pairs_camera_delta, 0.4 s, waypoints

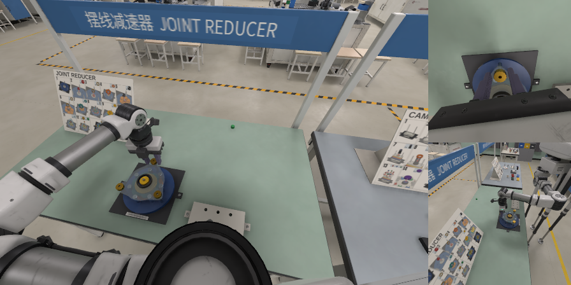R -238 72 641, 0 66 75, 100 3 -3, 35. Base. Head -9 49. Camera 1416, 0 -66 -75

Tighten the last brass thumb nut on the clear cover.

position x=+0 y=+0 z=+0 rotation rx=+0.0 ry=-19.4 rz=-22.1 | base forward=+0 left=+0 turn_left=+0.0
